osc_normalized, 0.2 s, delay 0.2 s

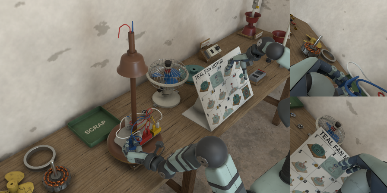R 500 -241 313, 0 0 -100, 100 0 0, 81, tips 13 -10 103, 18 89 104, 3 90 105, -11 90 102. L 556 313 164, 93 -36 -4, -35 -93 12, 7, tips 11 -28 104, 20 -46 106, 6 -49 105, -8 -36 48. Camera -159 769 1060, 63 -47 -61, -60 -80 0

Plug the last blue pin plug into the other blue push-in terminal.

[0.000, 0.000, 0.000, 0.000, 0.000, 0.000, -1.00, 0.000, 0.000, 0.000, 0.000, 0.000, 0.000, 0.000, 0.000, 0.000, 0.000, 0.000, 0.000, 0.006, 0.003, -0.021, 0.000, 0.000, 0.000, 1.00, 0.000, 0.000, 0.000, 0.000, 0.000, 0.000, 0.000, 0.000, 0.000, 0.000, 0.000, 0.000]
